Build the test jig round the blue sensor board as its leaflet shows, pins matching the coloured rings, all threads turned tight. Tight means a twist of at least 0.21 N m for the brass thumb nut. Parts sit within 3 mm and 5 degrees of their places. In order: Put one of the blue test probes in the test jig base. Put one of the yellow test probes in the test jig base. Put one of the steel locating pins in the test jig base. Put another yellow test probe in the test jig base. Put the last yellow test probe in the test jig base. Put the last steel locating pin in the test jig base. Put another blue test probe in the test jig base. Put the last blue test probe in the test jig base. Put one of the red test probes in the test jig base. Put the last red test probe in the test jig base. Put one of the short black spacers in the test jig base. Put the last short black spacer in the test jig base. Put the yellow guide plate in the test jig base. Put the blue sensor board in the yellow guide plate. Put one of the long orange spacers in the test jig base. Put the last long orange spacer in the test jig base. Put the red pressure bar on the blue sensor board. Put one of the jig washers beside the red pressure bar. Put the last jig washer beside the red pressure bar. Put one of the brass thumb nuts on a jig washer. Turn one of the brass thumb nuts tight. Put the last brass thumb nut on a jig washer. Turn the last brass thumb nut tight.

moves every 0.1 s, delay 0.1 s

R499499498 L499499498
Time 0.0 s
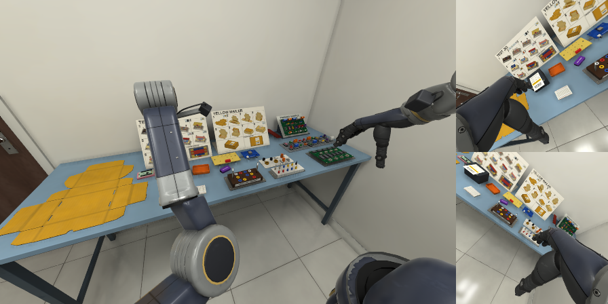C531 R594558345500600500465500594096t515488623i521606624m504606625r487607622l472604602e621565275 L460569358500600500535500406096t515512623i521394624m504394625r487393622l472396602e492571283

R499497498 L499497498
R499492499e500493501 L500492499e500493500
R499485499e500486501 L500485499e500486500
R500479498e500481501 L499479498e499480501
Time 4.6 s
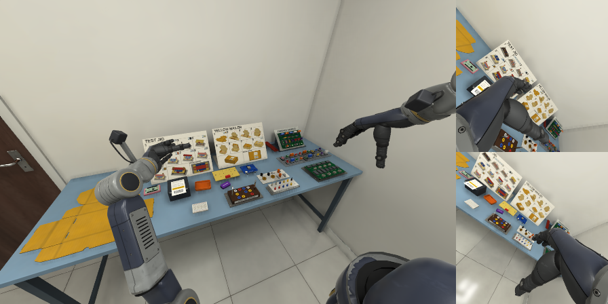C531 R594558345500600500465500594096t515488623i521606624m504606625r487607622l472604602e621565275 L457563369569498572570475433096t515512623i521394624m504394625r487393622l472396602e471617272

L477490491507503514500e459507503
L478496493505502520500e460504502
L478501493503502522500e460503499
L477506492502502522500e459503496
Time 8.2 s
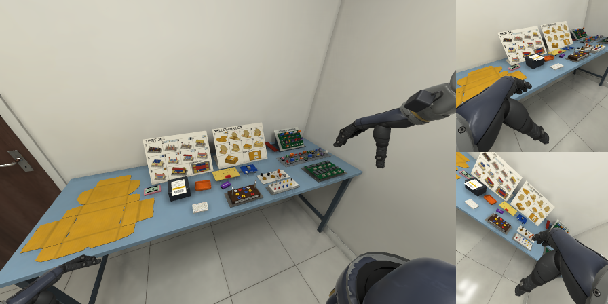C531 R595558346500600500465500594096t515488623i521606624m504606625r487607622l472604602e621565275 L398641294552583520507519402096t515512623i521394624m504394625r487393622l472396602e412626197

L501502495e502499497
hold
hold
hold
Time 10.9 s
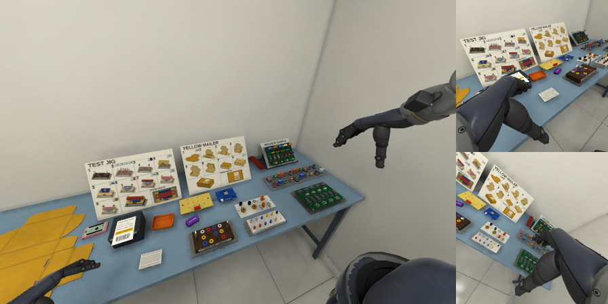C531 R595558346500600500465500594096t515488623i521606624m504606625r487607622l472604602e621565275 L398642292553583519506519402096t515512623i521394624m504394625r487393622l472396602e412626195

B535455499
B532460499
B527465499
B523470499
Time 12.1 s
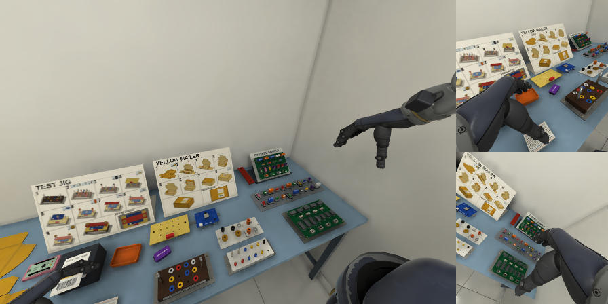C531 R595557345500600500465500594096t515488623i521606624m504606625r487607622l472604602e621565275 L398642292553583520506519402096t515512623i521394624m504394625r487393622l472396602e413626196

hold
hold
hold
hold
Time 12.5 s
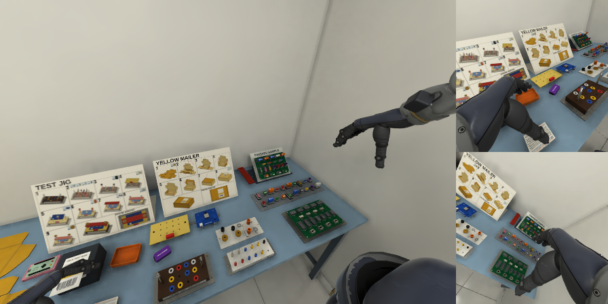C531 R595558346500600500465500594096t515488623i521606624m504606625r487607622l472604602e621565275 L398642292553583519506519402096t515512623i521394624m504394625r487393622l472396602e412626195

hold
hold
Ri499500500m500493500r500499500
Ri497500500m500467494r500480501l501492504
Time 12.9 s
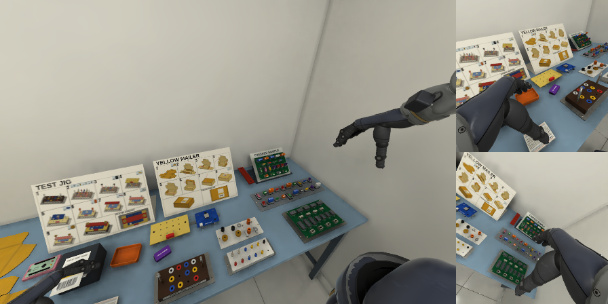C531 R595558346500600500465500594096t515488623i521606624m504606625r487607622l472604602e621565275 L398642292553583519506519402096t515512623i521394624m504394625r487393622l472396602e413626196

Ri495500500m501445473r501448487l503463506
Ri495500500m502450457r502438457l507439486
Rm502473461r502459447l506447460
Rl504474456
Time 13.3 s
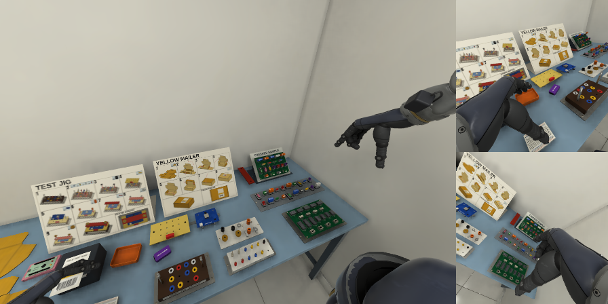C531 R595558346500600500465500594075t515488623i516605624m505552599r488553606l475564607e621565275 L398642292553583519506519402096t515512623i521394624m504394625r487393622l472396602e413626195

Rm501497492r501499488l500497474
Rm500499495r500500498l500500492
Rm500500496r500500498l501500498
Rr500500496l501500496
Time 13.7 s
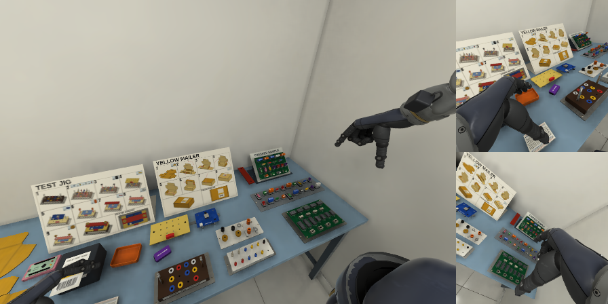C531 R595558346500600500465500594071t515488623i515605624m506543577r490540570l478539564e621565275 L398642292553583519506519402096t515512623i521394624m504394625r487393622l472396602e413626195

Rr500500498l500501497
Rr500500498l500500498
Rl500500499
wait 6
R499501500
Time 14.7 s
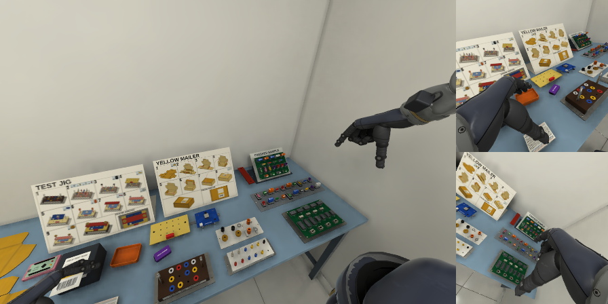C531 R595558346500600500465500594072t515488623i515605624m506544574r490540566l479539560e621565275 L398642292553583519506519402096t515512623i521394624m504394625r487393622l472396602e413626195

R496506504500499499500
R491513509500498497500e500502501
R486521514500496495500e500499500
R482528516501495494500e500501501
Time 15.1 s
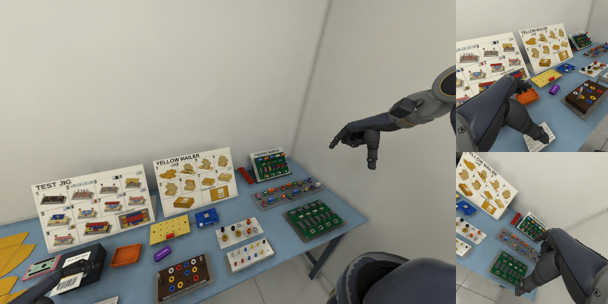C531 R592562349503600499463502593072t515488623i515605624m506544574r490540566l479539560e621566276 L398642292553583519506519402096t515512623i521394624m504394625r487393622l472396602e412626195

R476535517501493494500e500504502
R471542517501491494500e499504503 Le499500500
R465549514501489494500e499504504 Le500499500
R459554508500487495500e499505504
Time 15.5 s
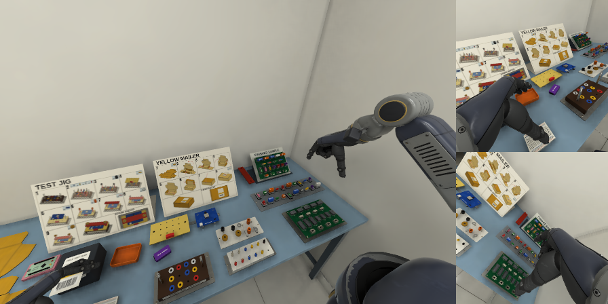C531 R581579357513599501452505588072t515488623i515605624m506544574r490540566l479539560e621566277 L399641292553583519506519402096t515512623i521394624m504394625r487393622l472396602e412626195

R455558501500484496500e498505505
R451559493500483498500e499504504
R449558483500482500500e498505505
R448555474499482503500e497506506
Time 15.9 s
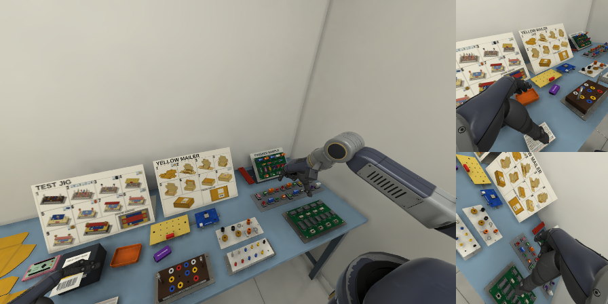C531 R561605356518598504433509574072t515488623i515605624m506544574r490540566l479539560e620568279 L398642292553583519506519402096t515512623i521394624m504394625r487393622l472396602e413625195

R450549468498482505500e498505505
R453543462498483506500e498505504
R458535460497485507500e498503505
R464526461497488507500e498502505
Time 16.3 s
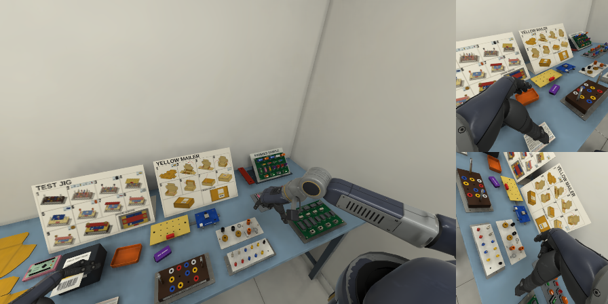C531 R539627342510599504415506553072t515488623i515605624m506544574r490540566l479539560e619571281 L399643292553583519506519402096t515512623i521394624m504394625r487393622l472396602e413626195

R471519466497490506500e499504504
R478513472497492505500e500503503
R486508480498495504500e499502502
R494503489e499503500
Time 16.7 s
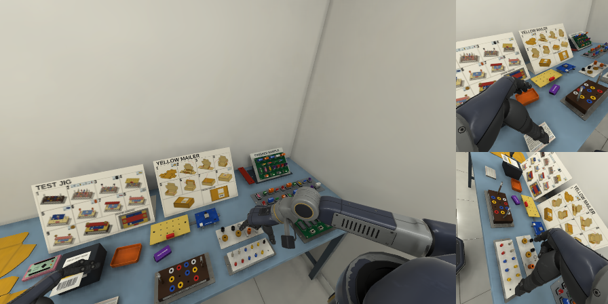C531 R527635328502600500408501540072t515488623i515605624m506544574r490540566l479539560e619571283 L399642292553583519506519402096t515512623i521394624m504394625r487393622l472396602e413626195

R499501496e500500500
hold
hold
hold
hold
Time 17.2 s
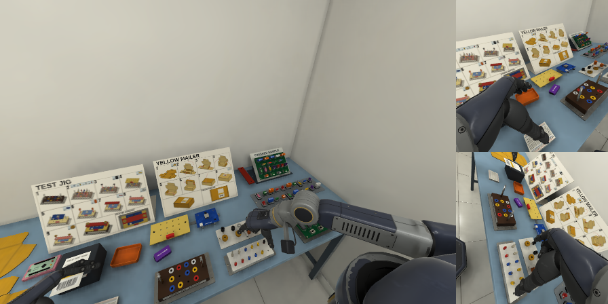C531 R526635327500600500408500540072t515488623i515605624m506544574r490540566l479539560e619571283 L399642292553583519506519402096t515512623i521394624m504394625r487393622l472396602e413626195

hold
R501499499
hold
hold
R500499499
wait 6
R497500499500498501500t500502501i500498501
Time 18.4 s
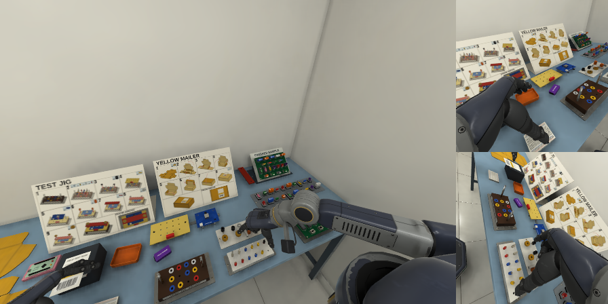C531 R526635327500600500408500540072t515488623i515605624m506544574r490540566l479539560e619571283 L399642292553583519506519402096t515512623i521394624m504394625r487393622l472396602e413626195

R495502499500497501500t500503501i500497501
R495510499500498500500t500503501
R497517499501498500500t500504501i500496501
R499514499t500507502i500492502m500500499
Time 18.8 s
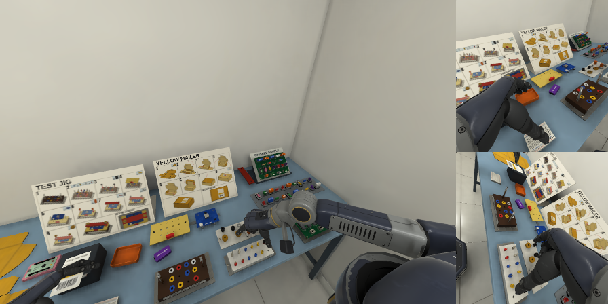C531 R524637327500600500407500537068t515490624i515603625m506544574r490540566l479539560e618573285 L399642292553583519506519402096t515512623i521394624m504394625r487393622l472396602e413626195

R500508499t500503500i500495500m500500499
R500505499t500507502i500492502
R500505499t500520502i501481502m500500497r500501498l500500498
R500505499t500502499i500499499m500500501r500501500l501500500
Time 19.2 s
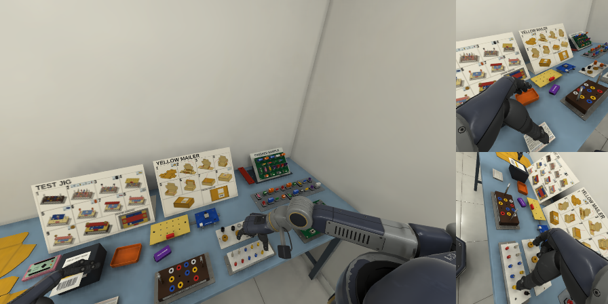C531 R524642327499600501407499536058t515496625i515595626m506544574r490540566l479539560e618576285 L399642292553583519506519402096t515512623i521394624m504394625r487393622l472396602e413626195

R500505499r500500501
R500505499t499492498i499508498l500500501
R500505499t500501499i500498499
R500505499i500495500
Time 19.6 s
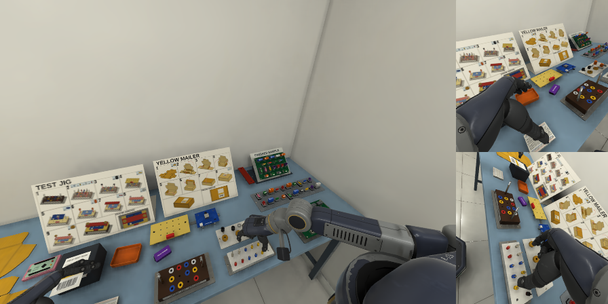C531 R524644327499600500407499536053t515500625i515593625m506544574r490540566l479539560e617578285 L399642292553583519506519402096t515512623i521394624m504394625r487393622l472396602e413626195

R501505499t500504500i500495500
R501506499t500505500i500495500
R500506499t500505500i500495500
R500506499t500504500i500495500
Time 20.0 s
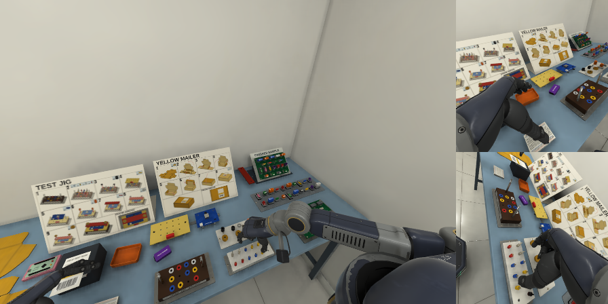C531 R524647327499600500407499536046t515504624i515586625m506544574r490540566l478539560e617579285 L399642292553583519506519402096t515512623i521394624m504394625r487393622l472396602e413626195

R500506499t500504500i500495500
R500506499t500504500i500495500
R500507499t500508500i500495500
R501507499t500501500i500498500
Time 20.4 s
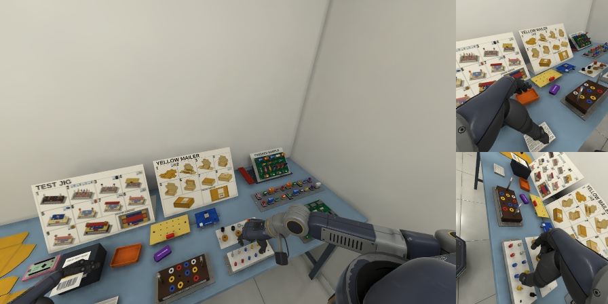C531 R524650327499600500407499536037t515510624i515580625m506544574r490540566l478539560e617581285 L399642292553583519506519402096t515512623i521394624m504394625r487393622l472396602e413626195

R501507499t501511499i501488498m500500498r500500498l501500499
R500507500t500502500i500497500m500500499r500501500l501500500e499501503
R500507499t500507500i500496500m500500501r500500501
R500508499i499498501m500500501r500500501
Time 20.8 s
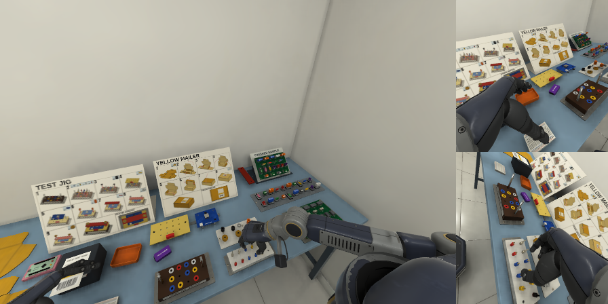C531 R524653327499600501407499536024t516518624i516571624m506544573r490540565l479539559e616583286 L399642292553583519506519402096t515512623i521394624m504394625r487393622l472396602e413626195

R500508499t500508500
R501508499t500504500i500496500
R501508499t500504500i500495500
R500509499t500504500i500495500
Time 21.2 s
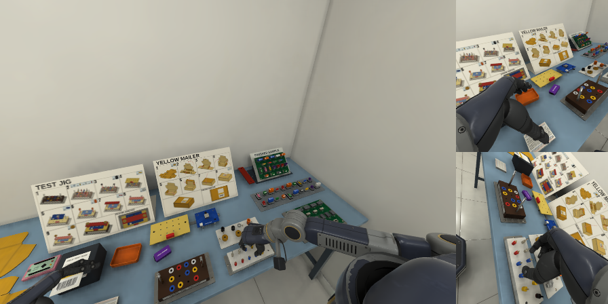C531 R524657327500600501407499536018t515524624i515570625m506543574r490540566l479539560e616584286 L399642292553583519506519402096t515512623i521394624m504394625r487393622l472396602e413626195

R500510499t500504500
R500507499t500508498i501491498m500500499r500500499l500500499
R500502499t501518495i503482494m500500497r500500497l500500498
Rt499500500i500501500m500500501r500500501l499500500
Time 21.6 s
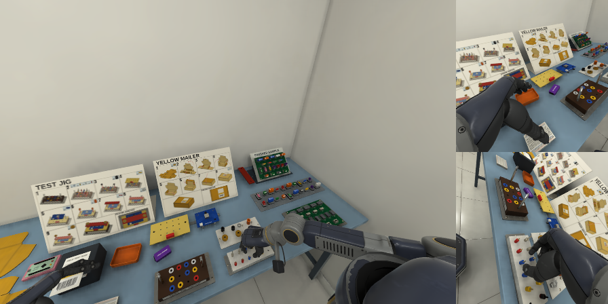C531 R524661327500600500407499536010t516529624i515563625m506543574r490540566l479539560e615587286 L399642292553583519506519402096t515512623i521394624m504394625r487393622l472396602e413626195

Rt499495502r500500501l500500501
R501501499i498511503m500500502
R501508500499500500500
R500515500t500504500i500498500
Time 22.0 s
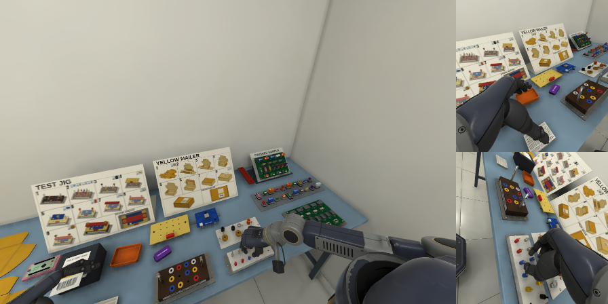C531 R524661327500600501407499536008t515530624i516563625m506543575r490540566l479539560e615587286 L399642292553583519506519402096t515512623i521394624m504394625r487393622l472396602e413626195

R500517500t500507500i500496500
R501515499
R501509499t500505500i500496500
Rt500505500i500496500
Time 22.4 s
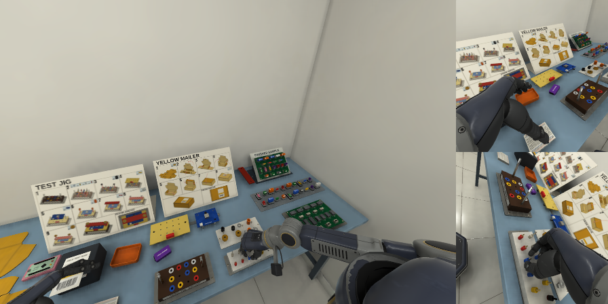C531 R524668327499600499407500536002t515535625i516561625m506543575r490540566l479539560e614591286 L399642292553583519506519402096t515512623i521394624m504394625r487393622l472396602e413626195

Rt500505500i500496500
Rt500502499i500498499
Rt501506497i501494498m500500498r500500498l500500498
Rt501507497m500500497r500500497l501500497
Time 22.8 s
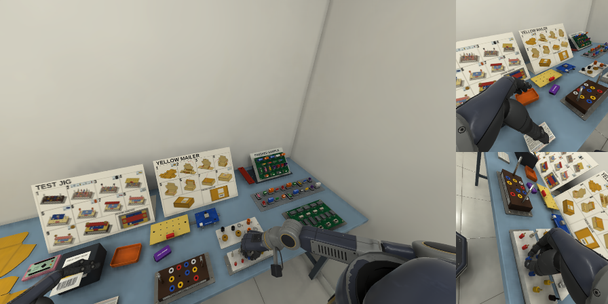C531 R524669327500600500407500536000t515537625i516559626m506543575r490540566l479539560e614591286 L399642292553583519506519402096t515512623i521394624m504394625r487393622l472396602e413626195

Rt501508497i501493498m500500497r500500497
Rm500500497r500500497l501501497
R500498499t501507498m500500497r500500497
R500493499m500500497r500500497l500500498
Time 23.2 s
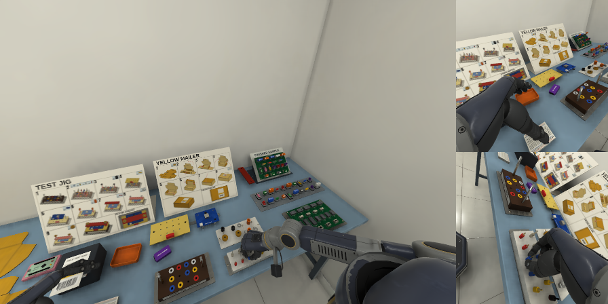C531 R524669327500600500407500536000t515538624i516558625m506544571r490540563l479539556e614591286 L399642292553583519506519402096t515512623i521394624m504394625r487393622l472396602e413626195

R500487499m500500497r500500497l500500498
R500483499
R499481499m500500497r500501498l500501498
R491477496
